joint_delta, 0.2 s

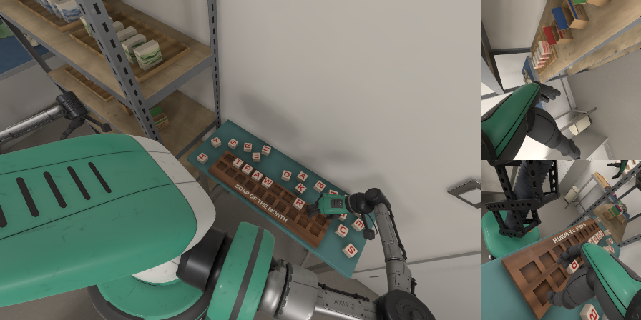R joints 31 92 -46 95 128 -77 -106, 338 -420 72, 3 0 -100, -15 99 0, 53, tips 15 13 125, 24 81 126, 7 81 126, -10 40 64, -21 39 59. L joints 72 116 -68 135 54 -89 23, 266 546 220, -43 57 -70, -90 -35 27, 96, tips 15 12 123, 21 -106 124, 4 -106 125, -13 -107 122, -28 -104 102. Torso joints 307. Base. Camera -17 -186 879, 50 14 -85, 35 -94 5

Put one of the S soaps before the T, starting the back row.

R503482509429456373349500t500500500i500500500m500500500r500500502l500500500
